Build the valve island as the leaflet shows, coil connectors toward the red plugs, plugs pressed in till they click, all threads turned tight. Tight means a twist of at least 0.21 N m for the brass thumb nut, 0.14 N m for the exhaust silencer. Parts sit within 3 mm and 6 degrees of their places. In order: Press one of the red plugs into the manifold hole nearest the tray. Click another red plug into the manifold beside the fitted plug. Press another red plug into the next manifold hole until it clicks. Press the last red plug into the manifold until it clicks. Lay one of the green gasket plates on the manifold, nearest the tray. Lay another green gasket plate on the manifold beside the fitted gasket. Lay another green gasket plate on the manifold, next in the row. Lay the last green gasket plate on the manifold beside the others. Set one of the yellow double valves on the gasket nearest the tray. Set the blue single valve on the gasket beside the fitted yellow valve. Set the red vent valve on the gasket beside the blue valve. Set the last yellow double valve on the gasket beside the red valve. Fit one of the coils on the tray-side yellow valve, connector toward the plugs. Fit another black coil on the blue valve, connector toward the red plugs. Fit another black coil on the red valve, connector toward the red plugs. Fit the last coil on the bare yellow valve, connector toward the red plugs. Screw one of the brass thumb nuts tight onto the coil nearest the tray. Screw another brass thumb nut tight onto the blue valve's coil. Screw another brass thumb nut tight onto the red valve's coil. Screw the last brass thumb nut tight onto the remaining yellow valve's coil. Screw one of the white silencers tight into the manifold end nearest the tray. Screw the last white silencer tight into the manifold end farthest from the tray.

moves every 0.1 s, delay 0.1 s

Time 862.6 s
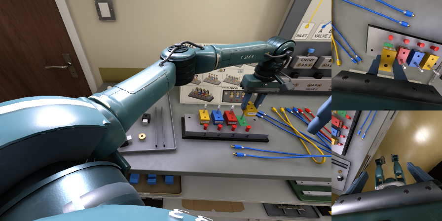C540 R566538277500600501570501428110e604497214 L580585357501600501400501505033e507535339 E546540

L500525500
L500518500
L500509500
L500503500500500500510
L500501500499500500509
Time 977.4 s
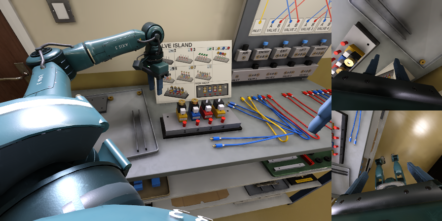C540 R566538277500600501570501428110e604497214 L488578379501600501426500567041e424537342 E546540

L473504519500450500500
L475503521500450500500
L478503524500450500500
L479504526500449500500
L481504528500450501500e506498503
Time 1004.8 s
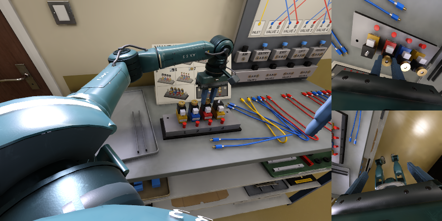C540 R566540277500600501570501428110e605498214 L543585370501600501402501483025e470540352 E546540

L501500500499557500500
L501500500499558500500
L501500500499558500500
L501500500500558500500
L501500500500557500500
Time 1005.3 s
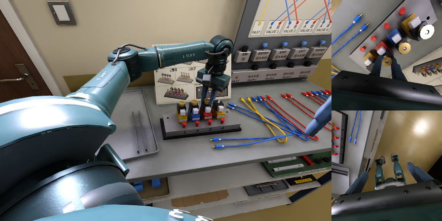C540 R566540277500600501570501428110e605498214 L543585370501600501437500578025e470540352 E546540

L501500500499557500500
L501500501499558500500
L501500501499558500500
L501500501499557500500
L501500501499557500500
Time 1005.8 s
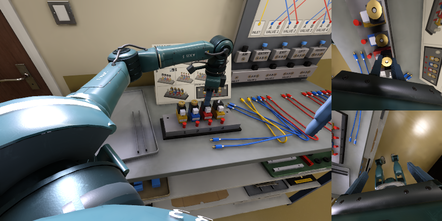C540 R566540277500600501570501428110e605498214 L543586370501600501529499596025e470540352 E546540

Re500501500 L501500501499557500500e500496500
L501500501499557500500
L501500501500557500500
L501500501500557500500
L501500501500557501500
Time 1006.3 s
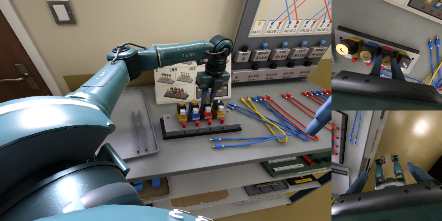C540 R566539277500600501570501428110e605498214 L543585370501600501599499511025e470539352 E546540

L501500501500558501500
L501500501500558501500
L501500501500557501500
L501500501500544500500
L501500501500522500500
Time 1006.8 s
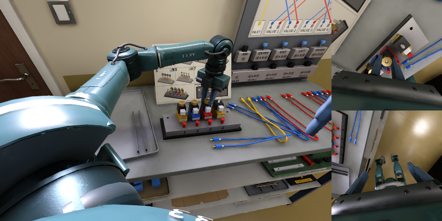C540 R566539277500600501570501428110e605498214 L543585370501600501557500418025e470539352 E546540

hold
hold
L501500501500500500510
L501500501500500500508
hold
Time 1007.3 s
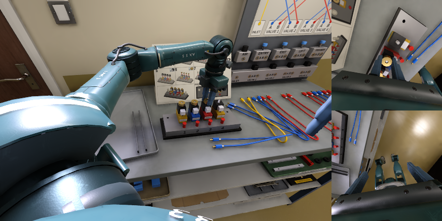C540 R566539277500600501570501428110e605498214 L543585370501600501540500408027e470539352 E546540

hold
L500500499500495500500
L500500500500476500500
L500500500500455500500
L500500500500445500500
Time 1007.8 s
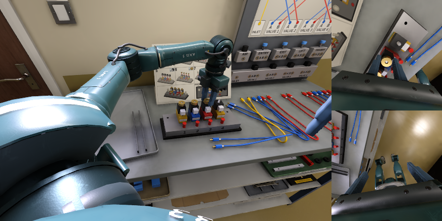C540 R566539277500600501570501428110e605498214 L543585370501600501553500415033e470540352 E546540

L500500500500443500500e500498501
L500500500500443500500
L500500500500443500500
L500501500500443500500
L500500500501443500500
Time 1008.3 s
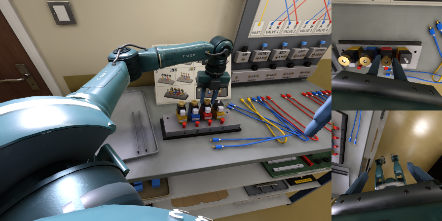C540 R566540277500600501570501428110e605498214 L543586370501600501600499504033e470540352 E546540

L500500500501443500500
L500500500500443500500
L500500500500443500500e500498501
L500500500500443500500
L500500500500443500500
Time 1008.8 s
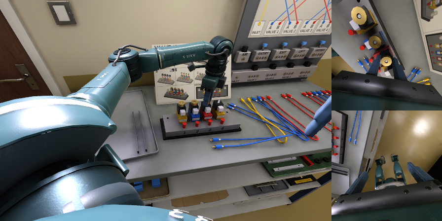C540 R566540277500600501570501428110e605498214 L543586370501600501544499590033e470540352 E546540

L500500500500443500500
L500500500501443500500
L500500500501443500500
L499500500500444500500
L499500500500443500500e499498501
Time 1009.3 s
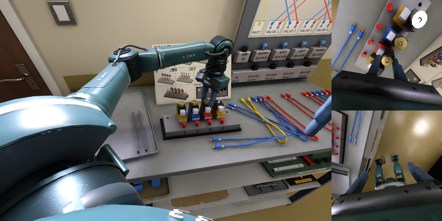C540 R566540277500600501570501428110e605498214 L543586370501600501442500582033e470540352 E546540

L500500500501443500500
L501500500501443500500
L500500500500443500500
L500500500500447500500
L500500500500467500500
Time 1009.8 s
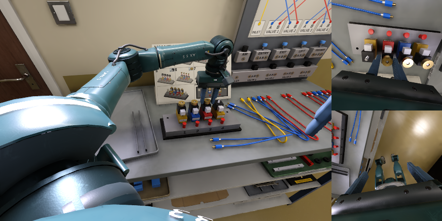C540 R566540277500600501570501428110e605498214 L543586370501600501401501488033e470540352 E546540

L500500500500488500467
hold
hold
hold
L501500501500504500500
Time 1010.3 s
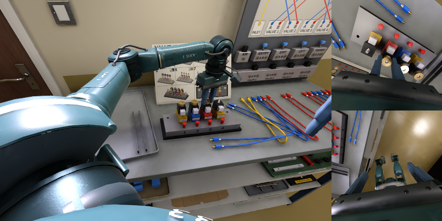C540 R566540277500600501570501428110e605498214 L543586370501600501409501459026e470540352 E546540

L501500501500524500500
L501500501500546500500
L501500500500555500500
L501500500500557500500
L501500500499558500500
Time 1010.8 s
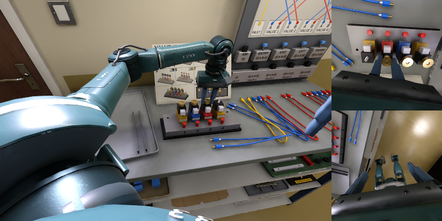C540 R566540277500600501570501428110e605498214 L543586370501600501401500513025e470540352 E546540

L501500501499558500500e501497501
L501500501500558500500
L501500501500558500500
L501500501500558500500
L501501500500558500500
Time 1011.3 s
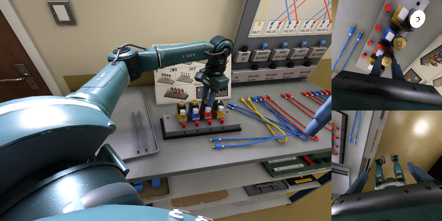C540 R566540277500600501570501428110e605498214 L543586370501600501464499593025e470540352 E546540

L501501500499557500500
L501501501499558500500
L501501501499558500500
L501501501499558500500
L501501501499557500500
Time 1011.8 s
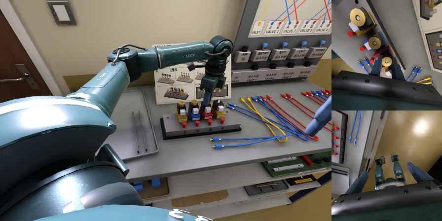C540 R566540277500600501570501428110e605498214 L543586370501600501565498576025e470540352 E546540

L501501501500557500500
L501501501500558501500
L501501501500558501500e501496500
L501501501500558501500
L501501501500554501500
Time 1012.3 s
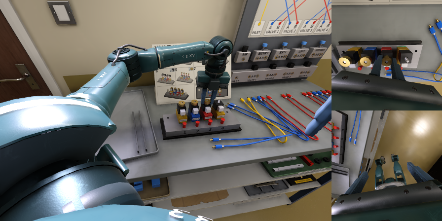C540 R566540277500600501570501428110e605498214 L543586370501600501598499480025e470540352 E546540

L501501501500534501500
L501501501500513500500
hold
L501501500500503500500
hold
L501501500500502500510
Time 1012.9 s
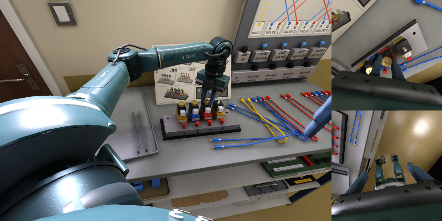C540 R566540277500600501570501428110e605498214 L543587370501600501577500436025e470540352 E546540

L501501500500502500509
hold
L500500500
hold
hold
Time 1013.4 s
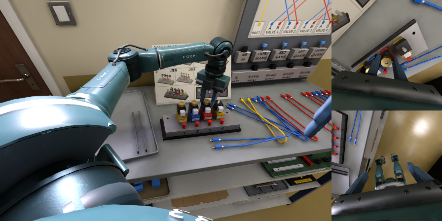C540 R566540277500600501570501428110e605498214 L543587370501600501576500435034e470540352 E546540

L500488500
L499476500
L496472501500498500500
L490476503500494500507
L477484509500485500500
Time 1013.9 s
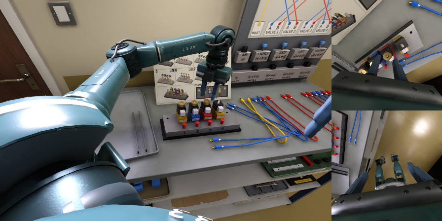C540 R566540277500600501570501428110e605498214 L542577370501600501577500436034e470537352 E546540

L464493512500476500500
L455501515500470500500
L451508516500467500500
L450511517500467500500
L449511517500467500500
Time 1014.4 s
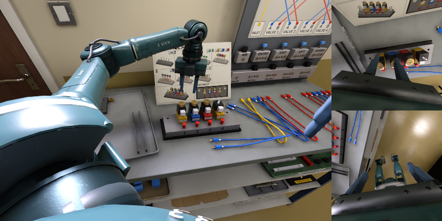C540 R566540277500600501570501428110e605498214 L520577378501600501598499482041e453537352 E546540

L449511517500467500500
L450511517500467500500
L450511517500467501500
L450511517500467501500
L449511517500467500500
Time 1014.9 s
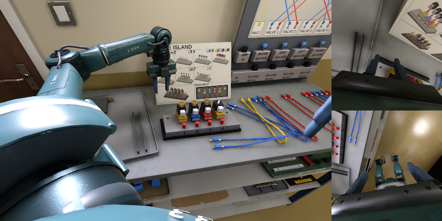C540 R566540277500600501570501428110e605498214 L493583387501600501590499543041e432539346 E546540

L449511516500467500500
L449510516500466500500
L450510517500467500500
L450511517500467500500
L450511517501467500500
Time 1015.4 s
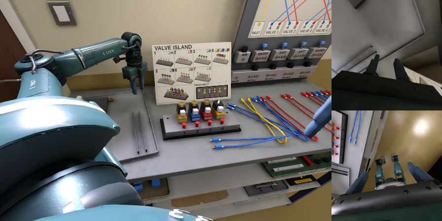C540 R566540277500600501570501428110e605498214 L465589396501600501547499588041e418540338 E546540

L449511517501467501500
L450511517500467501500
L451512517500468500500
L453512516501469500500
L458513513501473500500
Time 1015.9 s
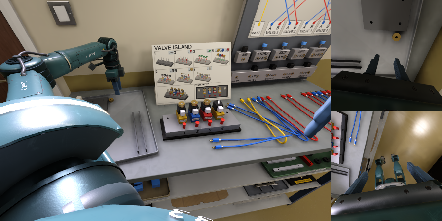C540 R566540277500600501570501428110e605498214 L438595406501600501486499599041e413540334 E546540

L467515511500478500500
L480516507500487501500
L492515503500495501500
L498508501
hold
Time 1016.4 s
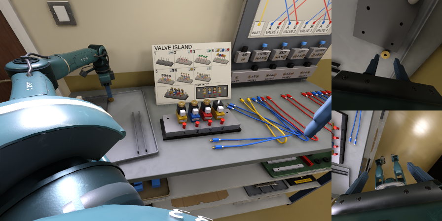C540 R566540277500600501570501428110e605498214 L425603410501600501459500591041e414541335 E546540

L501500500
hold
Re498504500 L500501500e498506499
L501507498500499499500
L501514496
